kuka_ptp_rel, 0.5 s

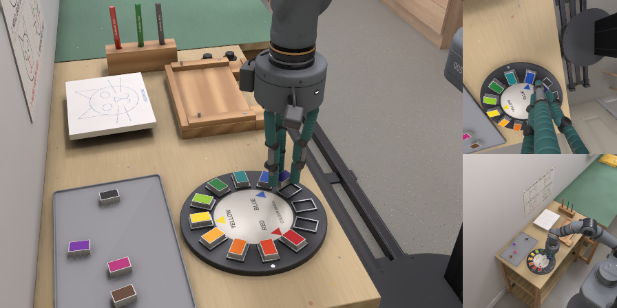R joints 90 -113 50 83 -14 53 71, 462 20 792, 1 1 -100, -88 -47 -1, 24. Torso joints 688. Camera 690 660 1321, -18 -79 -59, -98 22 0

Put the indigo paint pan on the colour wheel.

PTP_REL {A1 1.60, A2 -2.14, A3 -0.65, A4 2.25, A5 0.77, A6 -2.25, A7 -0.05}
GRIP(20.9)
